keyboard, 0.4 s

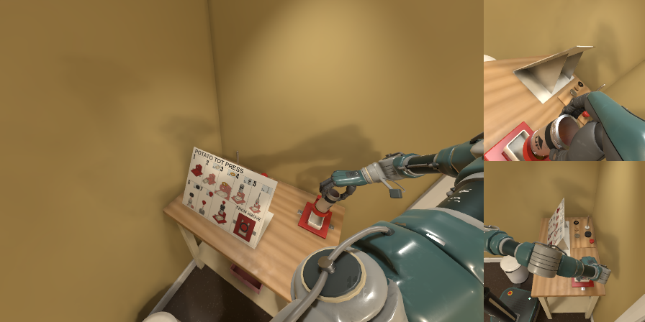R 350 532 422, -19 98 4, -94 -19 27, 42, tips 15 17 124, 23 75 125, 6 74 125, -10 43 56, -22 42 51. Base. Camera 715, 0 64 77, 100 0 0

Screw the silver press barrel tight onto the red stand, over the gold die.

> d2 f2 w9 x15
